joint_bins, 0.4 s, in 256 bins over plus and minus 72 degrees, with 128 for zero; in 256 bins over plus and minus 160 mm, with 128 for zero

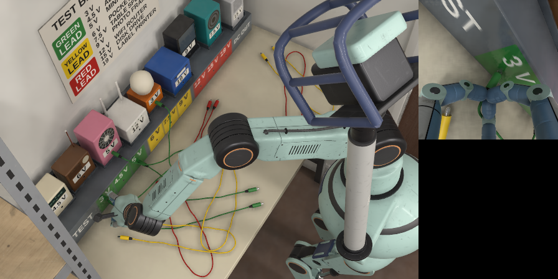R joints -47 61 75 100 -43 2, 559 408 32, 70 -15 -70, 16 -92 36, 1, tips 0 -10 133, 5 3 131, -8 6 133. Torso joints 287. Base. Camera -163 806 1541, 34 -41 -84, -83 -55 -7

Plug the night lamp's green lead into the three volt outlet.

130 130 123 130 129 123 1 128 129 127 127 127 127 129 127 127 128 128 128 128
